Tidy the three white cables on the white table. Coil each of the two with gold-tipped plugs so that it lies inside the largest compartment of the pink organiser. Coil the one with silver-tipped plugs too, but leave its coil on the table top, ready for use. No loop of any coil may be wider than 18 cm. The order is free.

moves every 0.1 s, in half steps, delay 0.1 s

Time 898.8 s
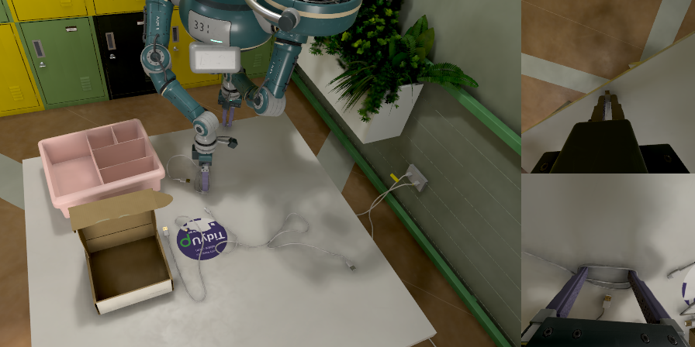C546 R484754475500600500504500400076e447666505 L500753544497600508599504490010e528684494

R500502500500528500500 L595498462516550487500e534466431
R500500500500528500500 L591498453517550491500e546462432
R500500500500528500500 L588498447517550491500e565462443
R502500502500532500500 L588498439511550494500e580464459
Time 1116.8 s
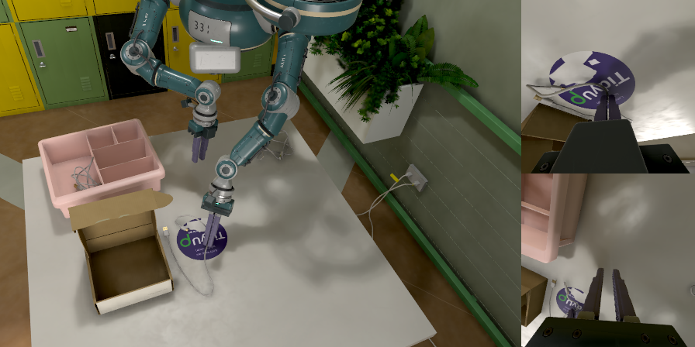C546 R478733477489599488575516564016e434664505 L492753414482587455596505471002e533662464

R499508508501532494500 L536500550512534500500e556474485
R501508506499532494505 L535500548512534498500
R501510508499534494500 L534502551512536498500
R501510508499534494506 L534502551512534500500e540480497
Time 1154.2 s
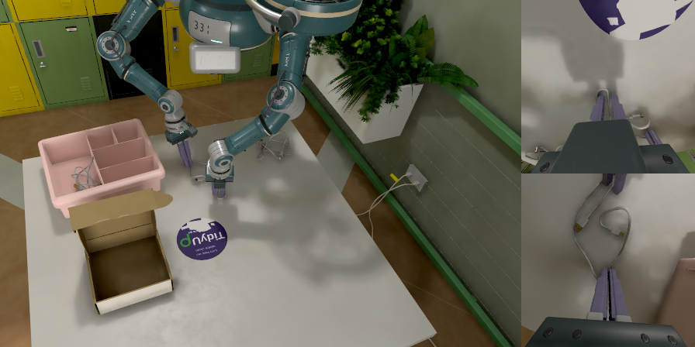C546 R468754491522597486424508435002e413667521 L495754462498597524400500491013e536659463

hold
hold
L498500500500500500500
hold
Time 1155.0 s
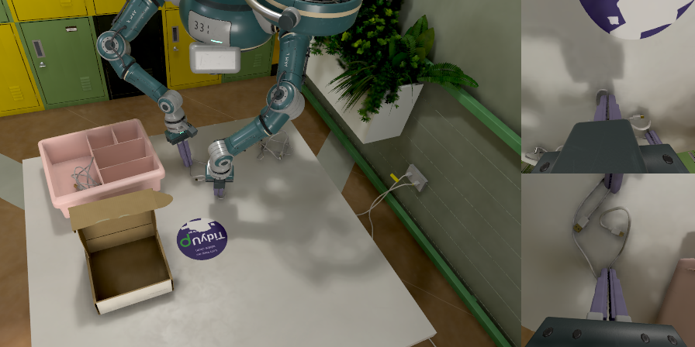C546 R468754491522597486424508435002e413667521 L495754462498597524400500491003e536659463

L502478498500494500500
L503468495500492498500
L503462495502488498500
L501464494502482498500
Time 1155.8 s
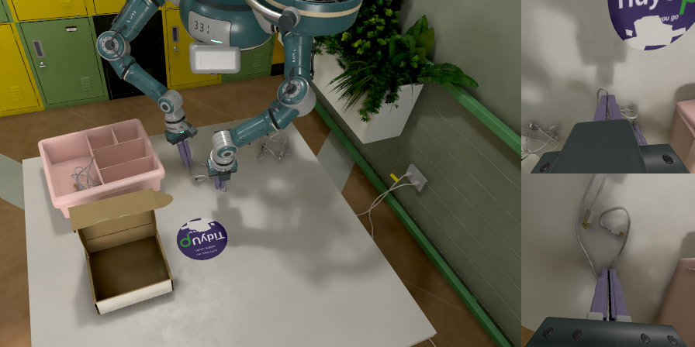C546 R468754491522597486424508435002e413667521 L496744460495597524406503465003e542653459

R500500500500500500511 L501492494501454494500
L503494495501460494500
R498498500 L504496497501470496500
R496488503 L502498498502482498500
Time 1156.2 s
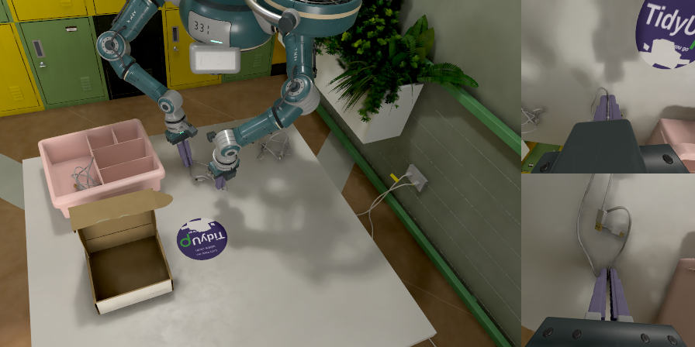C546 R468754491522597486424508435010e413667521 L496742459492597523422508438003e544651459

R495476505
R493464505e481478497
R499460504500498502500
R521464502501488508500
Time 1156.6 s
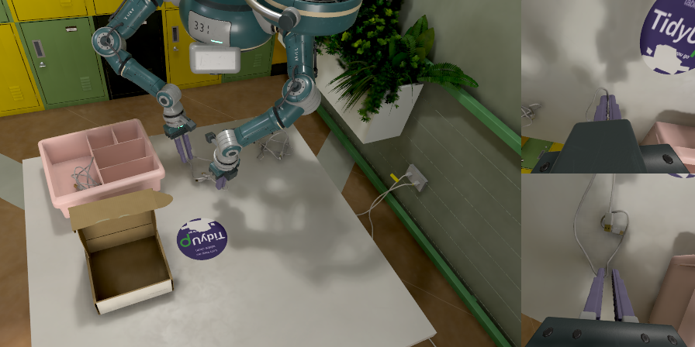C546 R467748492522597486424508435013e410665521 L497742459492597523425509434003e544651459

R547470501505478513504 L500500500
R563474500505472517500
R567478498505470517506
R563490499505468517500
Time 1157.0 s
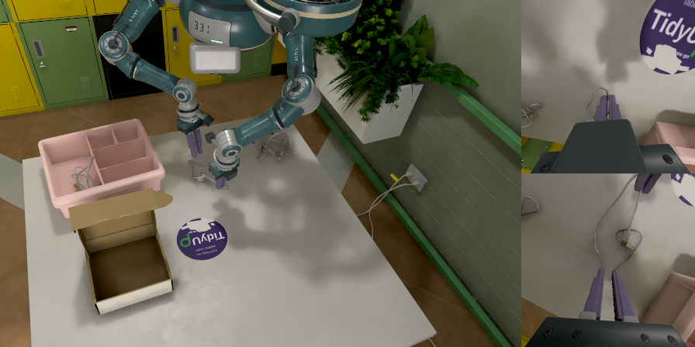C546 R477741492514599491436502424013e417663513 L497742459492597523425509434003e544651459

R559500499505468515500
R547506499506474511500
R536506499506480509500
R520504498503488506500
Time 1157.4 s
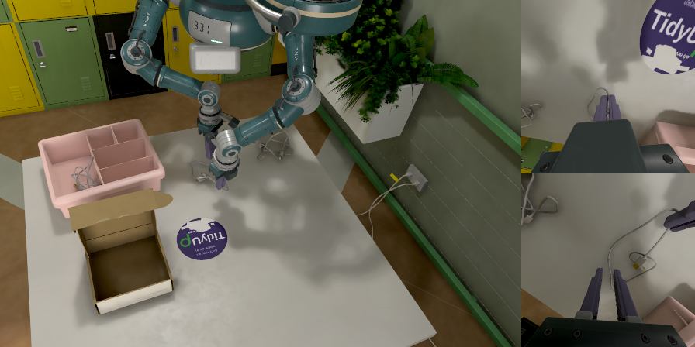C546 R489742492504600498453500412019e433663505 L497742459492597523425509434003e544651459

hold
hold
R498500500
hold
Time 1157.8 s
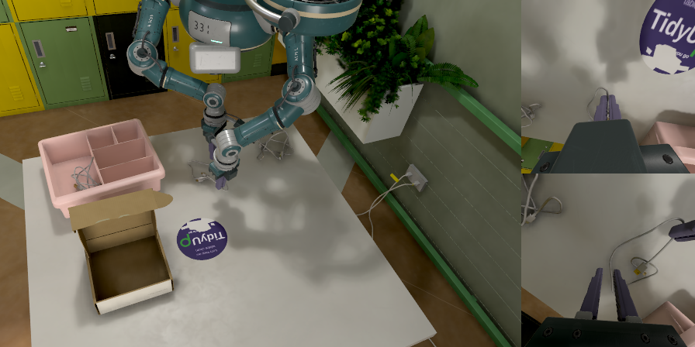C546 R490742492503600499456500410019e437663504 L496742459492597523425509434003e544651459

hold
R507518493500508502500
R512538488503514504500
R514550487503514504500
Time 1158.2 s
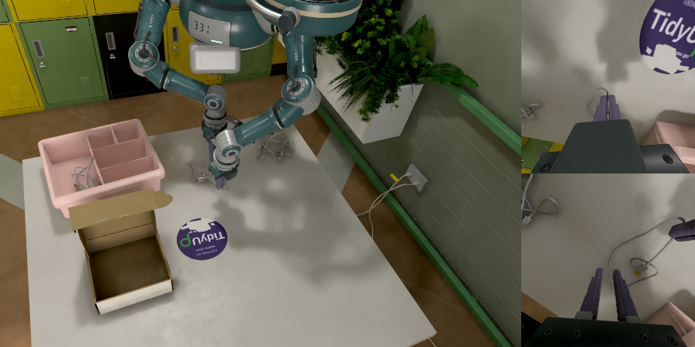C546 R491744491502600499453500412019e438664504 L496742459492597523425509434003e544651459

R510548490501512504500
R505538493
R504526497
R500512500
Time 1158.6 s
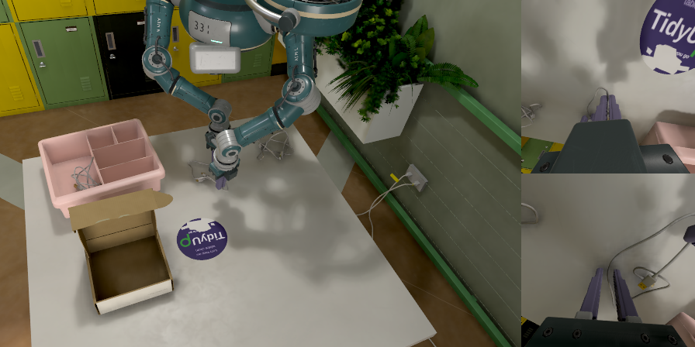C546 R493754489499600500447500415019e446668506 L497742459492597523425509434003e544651459

R500504500
hold
R500500500500500500480
hold
hold
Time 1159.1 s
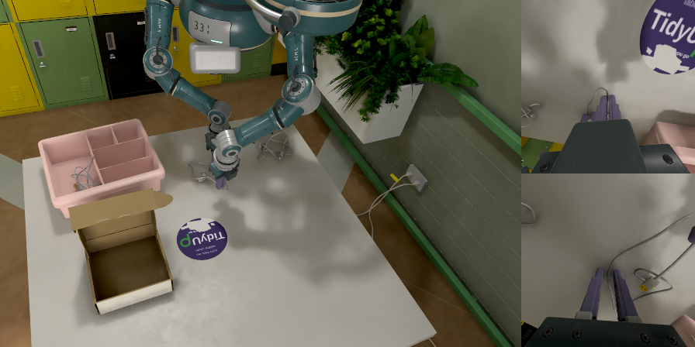C546 R493755489500600500447500415020e447669507 L496742459492597523425509434003e544651459

hold
hold
hold
hold
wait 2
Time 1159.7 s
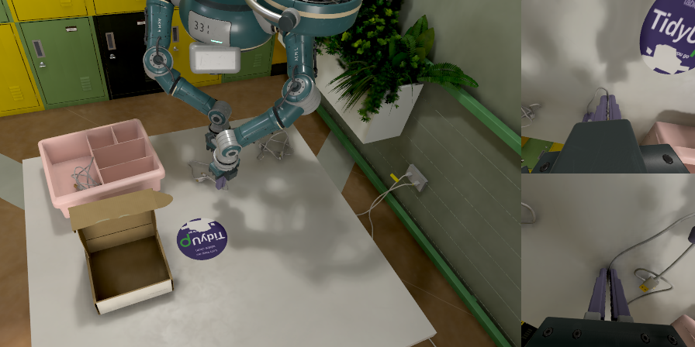C546 R493755489500600500447500415003e447669507 L497742459492597523425509434003e544651459

hold
hold
hold
R496488499502494500500 L502482487500478500500
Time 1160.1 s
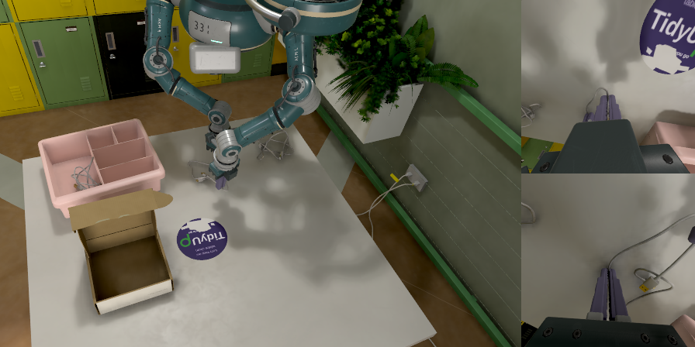C546 R493755489500600500447500415003e447669507 L496742459492597523425509434003e544651459

R494476499504488499500 L506466477498452502500
R491464498504480499500 L507462474498428502500
R490460500502474502500 L507470480500414500500
R488460502500464500500 L503478483500408500500
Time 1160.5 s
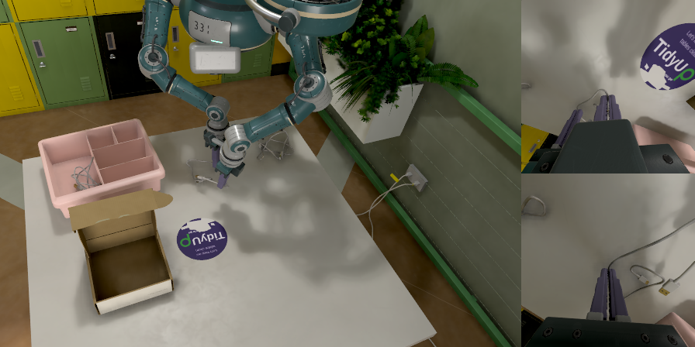C546 R491749489500600501457501410003e444666505 L498736455483597517456508410003e551647458

R490462500500456500500 L503486485500412500500
R494470501502450500500 L502494487500428500500
R498480500502450500500 L502498489500446500500
R498490500502468500500 L501500496500470500500
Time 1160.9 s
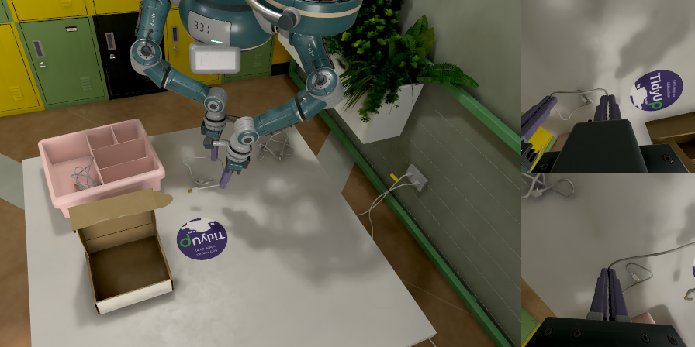C546 R490741489500600501488501401003e440661501 L498733452476597505513508401003e558645460

hold
R500500500500498500500 L500500498500498500500
hold
hold
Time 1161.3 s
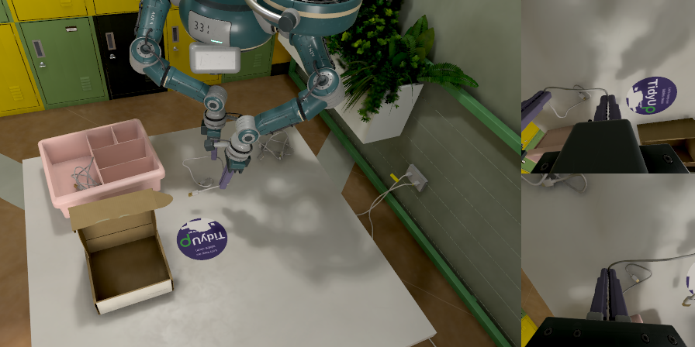C546 R490741489500600502498502400003e440659501 L498733452476597503522508403003e559645460

L502500500
hold
hold
hold
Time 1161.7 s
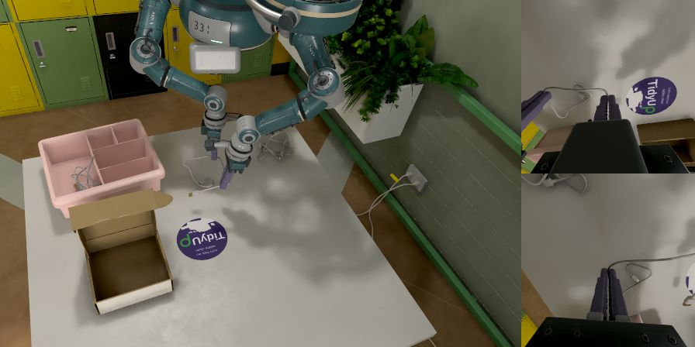C546 R490741489500600502498502400003e440659501 L498733452476597503521508403003e559645460

R500500502500492500500 L499500496
R500500502500484500500 L501500494
R500500500500480500500 L502500491
R500500500500482500500 L502500491
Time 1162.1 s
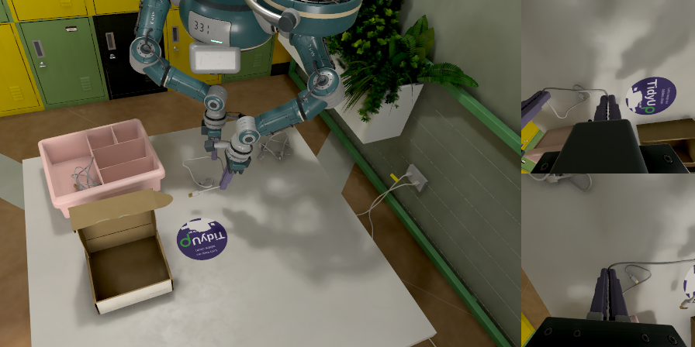C546 R490741489500600501505501400003e440659500 L498733451476597503521509403003e559645460

hold
R500500502502496502500
L500498498
hold
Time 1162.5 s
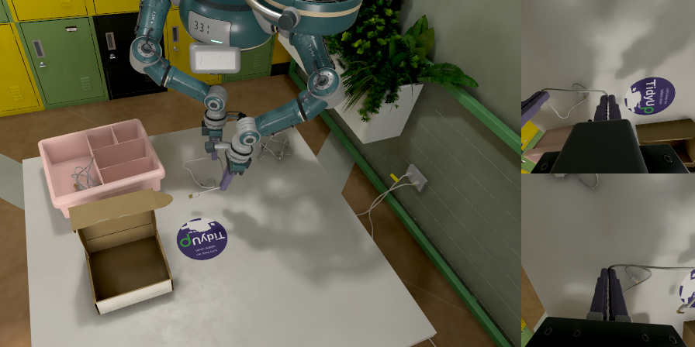C546 R490741488499600502512502401003e440659500 L499733450476597503522509403003e559645460

R498502502500500500500
R500502502500490500500
R500500502502456500500 L500500502
R500500502502420498500 L499500506
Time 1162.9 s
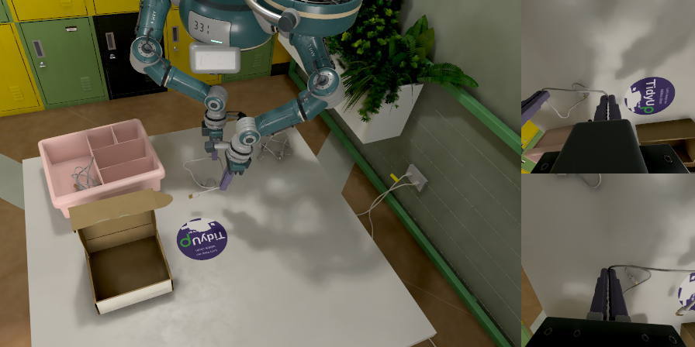C546 R490741488499600501519501402003e441659500 L499733450476597503522509403003e559645460

R498500502502404498500e501490494 L498500509
R498500502502400500500 L498500511
R500500502502398500500e500502502 L498500511
R500500502500398498500 L498498511
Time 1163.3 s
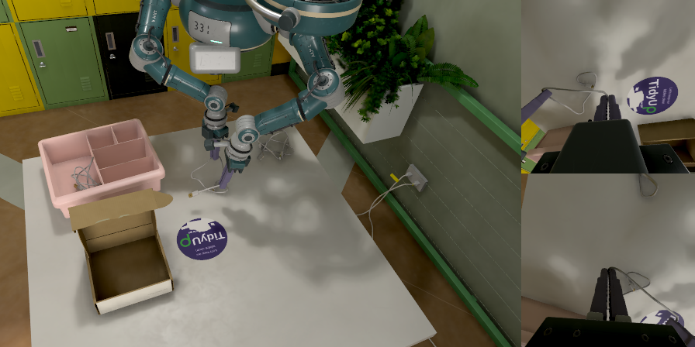C546 R490741488499600501577501436003e441656499 L498733453476597503522508403003e559646460

R498502502500400498500e500500500 L496500513
R498500500502408500500e500504502 L498500511
R500500502502444500500
R500500502500480500500
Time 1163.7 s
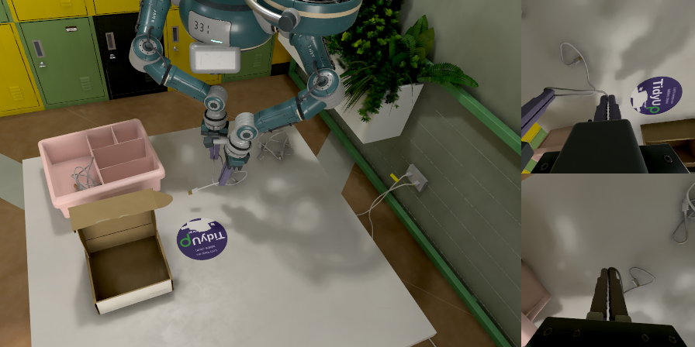C546 R490741488500600502600500498003e441657499 L497733455476597503521509403003e559646460

hold
hold
hold
hold
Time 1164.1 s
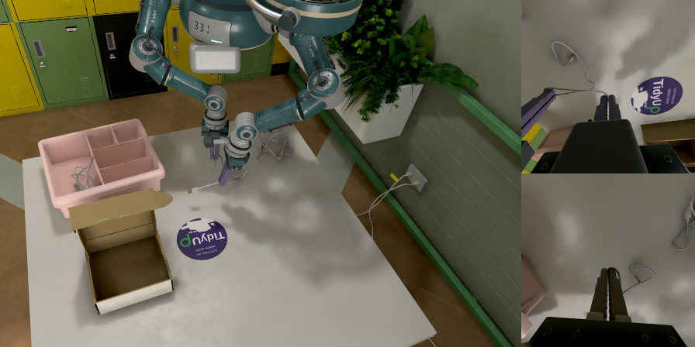C546 R490741488500600501600500501003e441657499 L497733455476597503521509403003e559646460

R498502502502540502500 L502502498500512500500
R498502502500582502500 L501504496500524500500
R500504502500602502500 L499506496498532500500
R500506502500604502500 L500510498498536500500
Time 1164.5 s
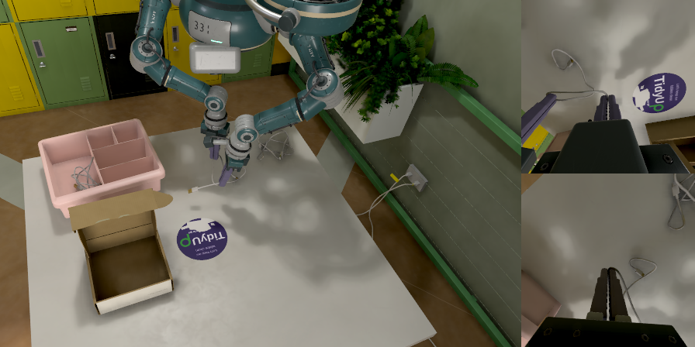C546 R490741489499600501593501464003e441658500 L498734455476597506511509401003e558646460

R500516500500600502500 L500518500500538500500
R500526500498592500500 L500526502500536500500e475506495
R498536500498570500500 L499532504500528500500e475512497
R500542500498544500500 L499534504500518500500
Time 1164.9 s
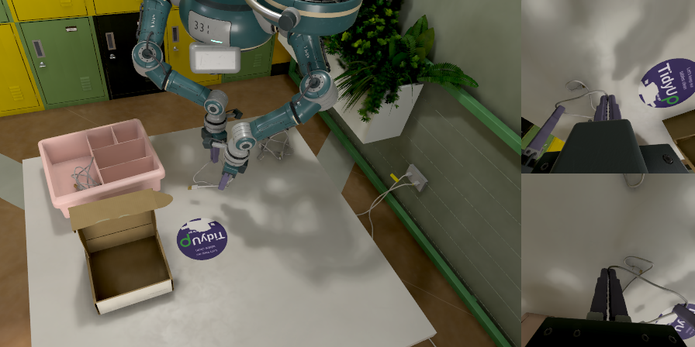C546 R490745489500600502549502413003e441664503 L498738455478597512484508402003e555647459

R500542500500522500500 L499532504500510500500
R500536500 L501528504
R500522498 L500516502
hold
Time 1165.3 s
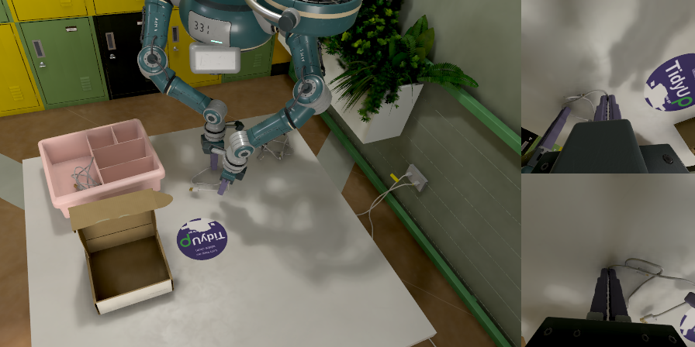C546 R490753489500600502535502406003e444668507 L498745456479597513478508403003e551651460

hold
hold
hold
hold
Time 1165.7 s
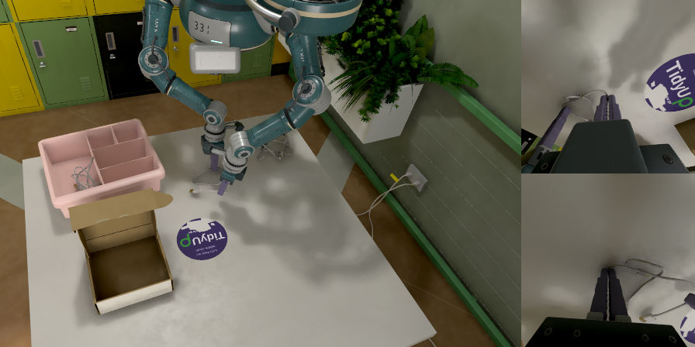C546 R490754489500600502536502407003e444669507 L497745456479597513478508403003e551651460

hold
R501500506 L501506506
R503500514 L502510512
R502502524 L500516522500506500500
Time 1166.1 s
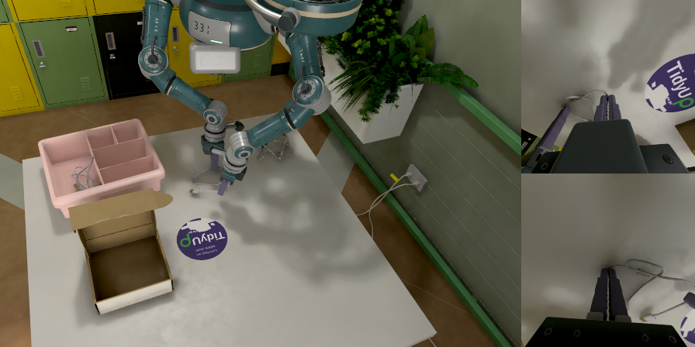C546 R490754489500600502536502407003e444669507 L498745456479597513478508403003e551651460

R501502528 L497518527500512500500
R501500526 L495518525500512500500
R500500520500500500511 L496516521500510500511
R500502512 L498512513
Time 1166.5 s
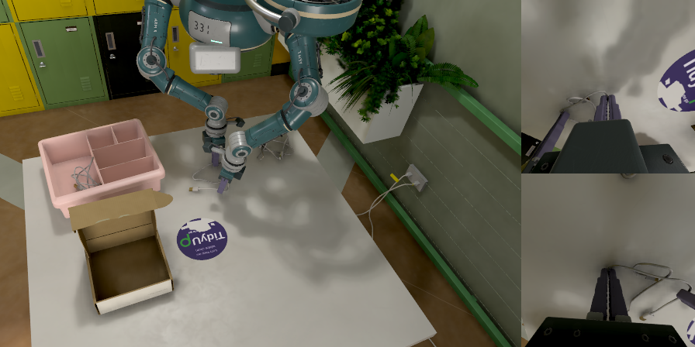C546 R490754495500600502536502407003e442670508 L497749461480597514471508405003e550653461

L499504504
hold
hold
hold
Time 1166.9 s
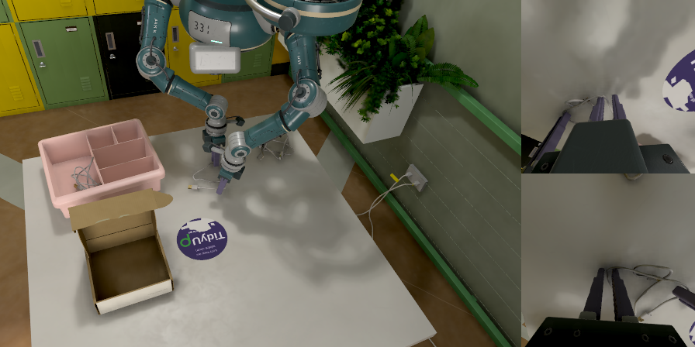C546 R490754496500600502536502407014e442670508 L497750463480597515470508405014e549655461

R500498500 L500498500
R500488500 L502492498
R500476500 L504484497
R500466498 L507470495
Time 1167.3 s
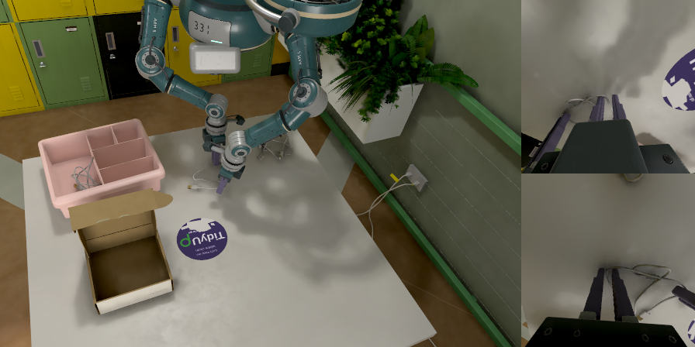C546 R490752496500600502536502407014e441670508 L497749462480597515470508405014e549654461

R499460494500502500506 L511462492500500500503
R495460485496512501500 L526458487499496504500
R491462473494524499515e483492497 L544456484500492510506
R492470467493530497500 L561458480499488514500
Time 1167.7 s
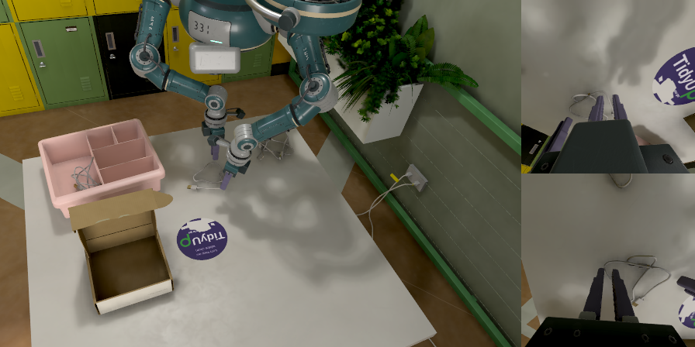C546 R490745494500600500532500405014e439667506 L500742461479597514471507405016e555649460

R489478461493532497518 L571460479497486517504
R488486457493534497500 L582464483493484516500
R490494457495536497516 L587468486488484512504
R492498457497536496500 L590472489486482511500
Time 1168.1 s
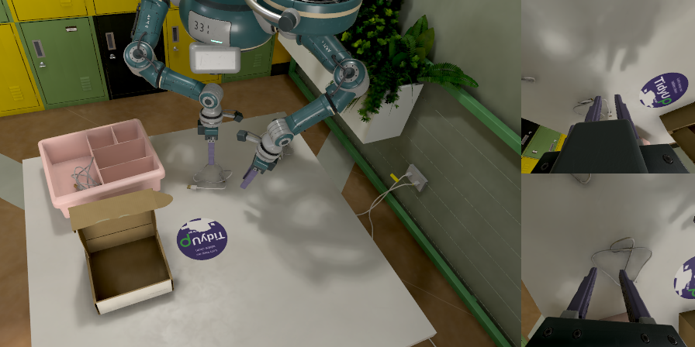C546 R487740485502600495506495400045e435665506 L517732456466594506482500402027e575642468

R492496457495534497510 L588476490486480511500
R493496465495528497500 L570482493487484508500
R493498473498522498500 L548488495491490506500
R495500485498512498500 L524494498
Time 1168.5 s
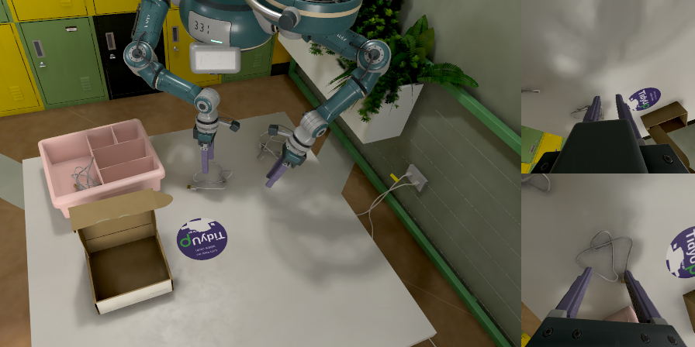C546 R486739478503600493485493401060e436665505 L532728454460591493493490401028e590636483

R499500494498504500500 L508498499498498500503
hold
R500500500500500500500
hold
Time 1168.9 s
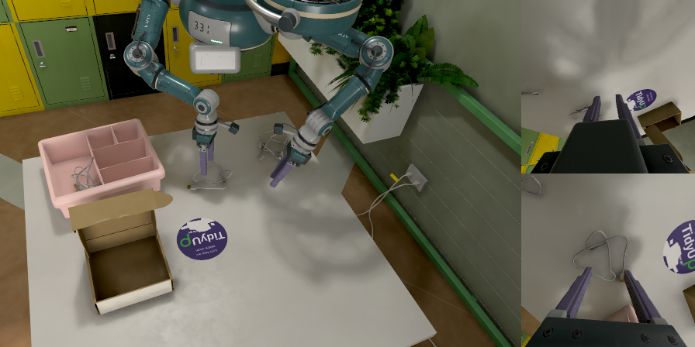C546 R485739476502600492479492403060e436665505 L535727454459591490496487401028e592635486

L500500500502500500503
hold
L500500500500500500500
hold
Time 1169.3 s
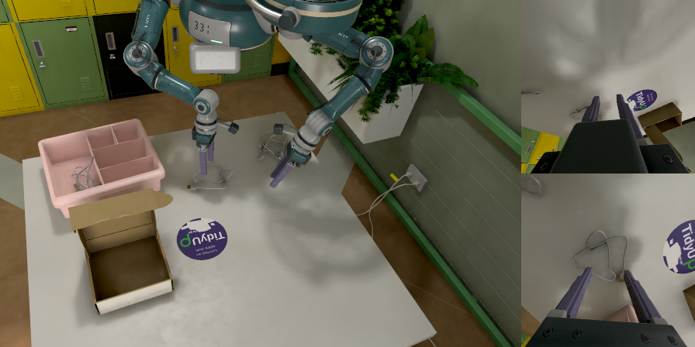C546 R485739476503600492479492403060e436665505 L535727454459591491496488401031e592635485

hold
hold
R504520487503496493497
R509540474505492485496
R510554468507490480500
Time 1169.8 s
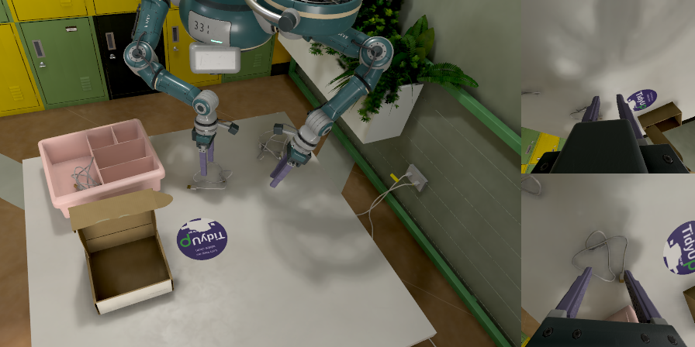C546 R486741475505600493480494402060e436666505 L535727454459591490496488401031e592635485

R513558469505490481500
R510550480502494487500
R507532493501498496497
R502516500500500500496
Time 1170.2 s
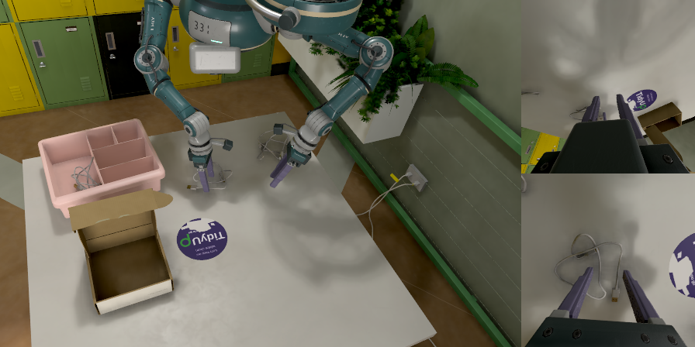C546 R488752469517599498486500401056e443668507 L535727454459591490496488401031e592635485

R500506500498500500497
hold
R500500500500500500497
hold
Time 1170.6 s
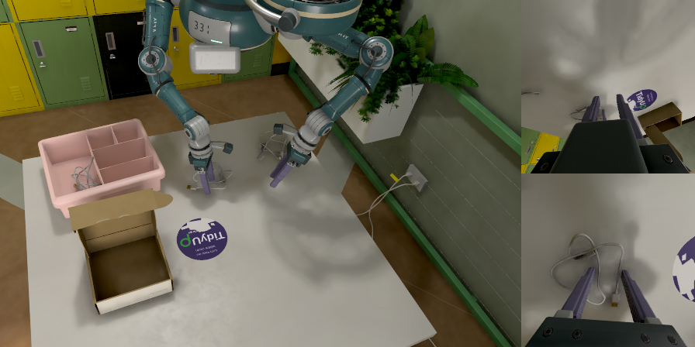C546 R488754469517599497486500401050e445669507 L535727454459591490496488401031e592635485

R500500500500500500497
hold
R500500500500500500497
hold
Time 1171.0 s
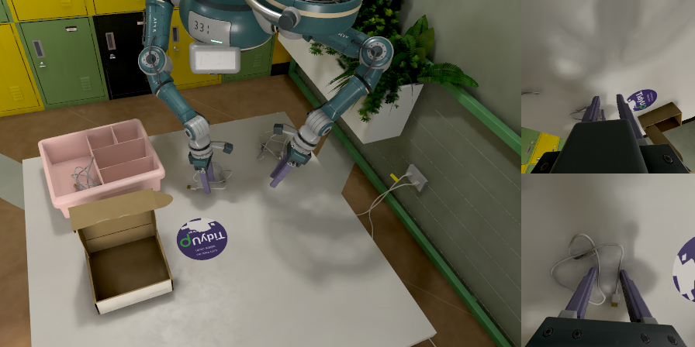C546 R488754469517599498486500401044e445669507 L535727454459591490496488401031e592635485

R500500500500500500497
hold
R500500500500500500497
hold
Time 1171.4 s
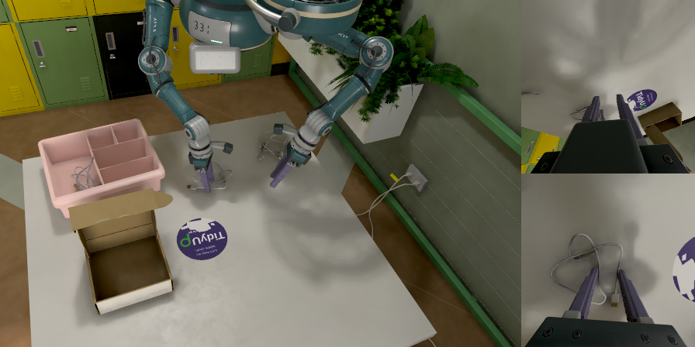C546 R488754469517599498486500401038e445669507 L535727454459591490496488401031e592635485

R500500500500500500497
hold
R500500500500500500497
hold
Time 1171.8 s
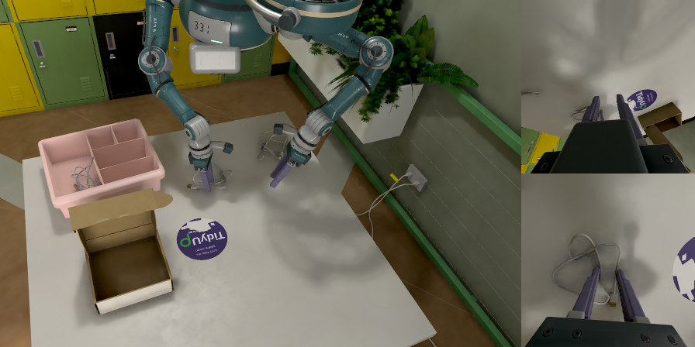C546 R488754469517599498486500401032e445669507 L535727454459591490496488401031e592635485

R500500500500500500497
hold
R500500500500500500497
hold
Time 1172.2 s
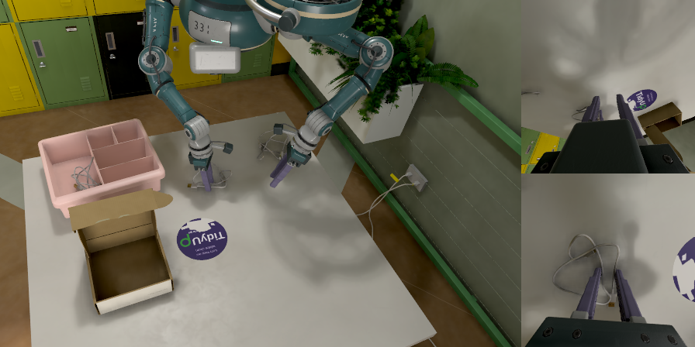C546 R488754469517599498486500401026e445669507 L535727454459591490496488401031e592635485

R500500500500500500497
hold
R500500500500500500497
hold
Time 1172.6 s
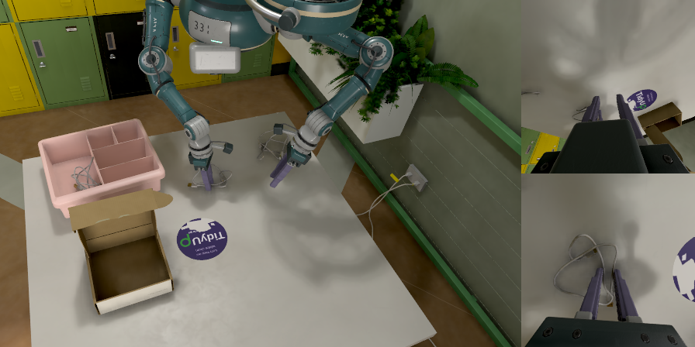C546 R488754469517599498486500401020e445669507 L535727454459591490496488401031e592635485

R500500500500500500497
hold
R500500500500500500497
hold
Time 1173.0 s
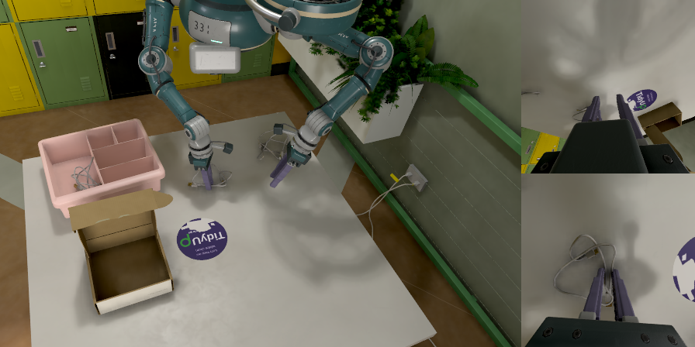C546 R488754469517599498486500401014e445669507 L535727454459591490496488401031e592635485

R500500500500500500497
hold
R500500500500500500497
hold
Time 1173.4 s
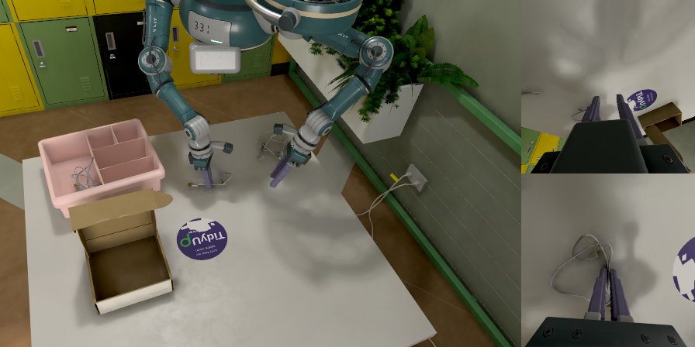C546 R488754469517599498486500401006e445669507 L535727454459591490496488401031e592635485

hold
hold
hold
R500494500500500500508
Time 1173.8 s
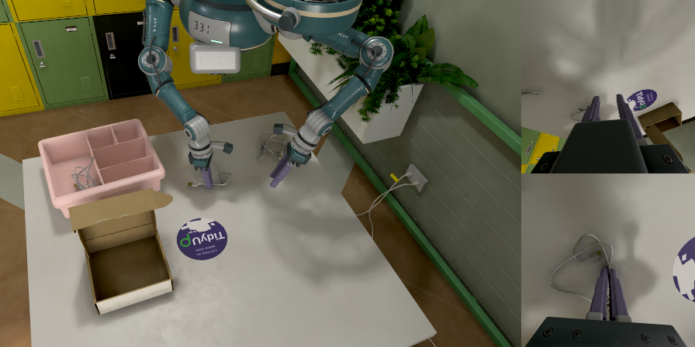C546 R488754469517599498486500401003e445669507 L535727454459591490496488401031e592635485

R498484500500502500500
R494468499498504500500
R490454500498504500500
R486440503496506501500
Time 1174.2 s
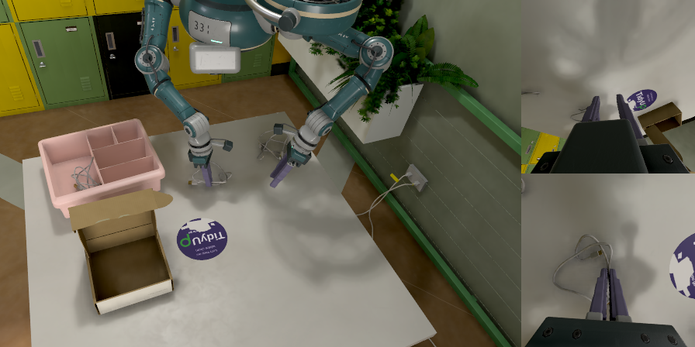C546 R488750469517599497485499401003e442668506 L535727454459591490496488401031e592635485

R482426501496508501500
R478414500494512501500
R475408498494514501500
R471406497492516503500
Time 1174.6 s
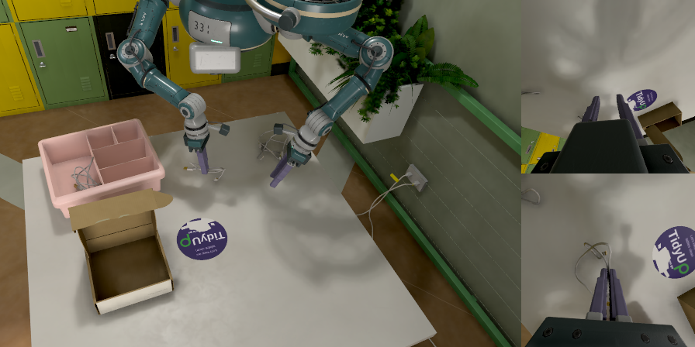C546 R485737469516598493480496402003e430663505 L535727454459591491496488401031e592635485

R466402494492518503500
R462402493492520503500
R458402492492520503500
R460410491491520504500
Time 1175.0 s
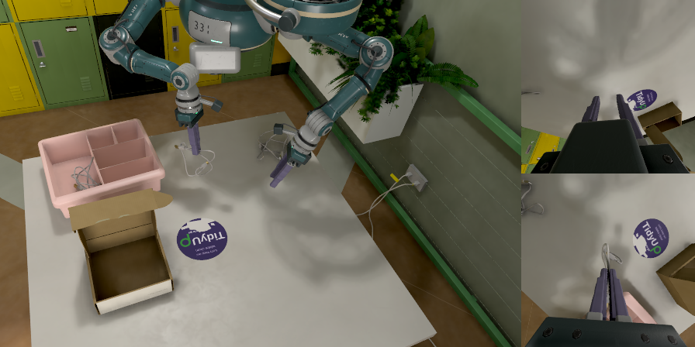C546 R477714468513598483466488407003e420654504 L535727454459591490496488401031e592635485

R464420492492518501500
R473444495494514501500
R483466497
R494484499
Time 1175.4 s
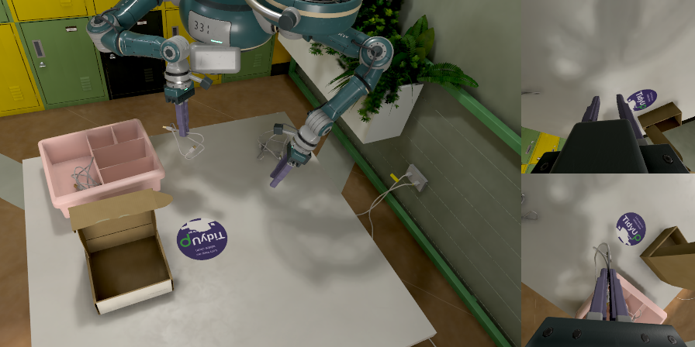C546 R469698466509597476455482413003e414647505 L535727454459591490496488401031e592635485

R498496498500502502500
hold
R502500500500500500500
hold
